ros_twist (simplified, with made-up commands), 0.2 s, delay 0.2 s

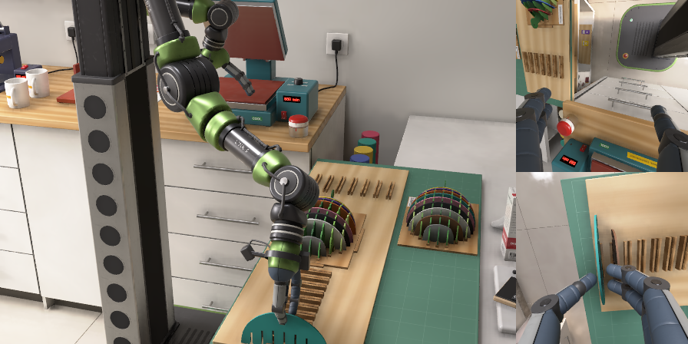R 487 -542 96, 0 0 -100, 0 100 0, 13, tips 0 -16 146, 12 14 147, -12 14 147. L 110 221 260, 31 0 -95, -95 0 -31, 126, tips 0 75 145, 12 -74 147, -12 -74 147. Base. Camera 768 -1591 859, -27 87 -40, 96 29 -2

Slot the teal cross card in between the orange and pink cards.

right_twist: {linear: {x: 0.003, y: -0.003, z: 0.001}, angular: {x: 0.00, y: 0.00, z: 0.00}}
right_gripper: {position: 0.002}
right_thumb: {thumb_x: 0.000, thumb_y: 0.015, thumb_z: 0.000}
right_index: {index_x: 0.000, index_y: -0.013, index_z: 0.000}
right_middle: {middle_x: 0.000, middle_y: -0.013, middle_z: 0.000}
left_twist: {linear: {x: 0.000, y: 0.000, z: 0.000}, angular: {x: 0.00, y: 0.00, z: 0.00}}
left_gripper: {position: 0.126}
left_thumb: {thumb_x: 0.000, thumb_y: 0.000, thumb_z: 0.000}
left_index: {index_x: 0.000, index_y: 0.000, index_z: 0.000}
left_middle: {middle_x: 0.000, middle_y: 0.000, middle_z: 0.000}
cmd_vel: {linear: {x: 0.000, y: 0.000}, angular: {z: 0.00}}
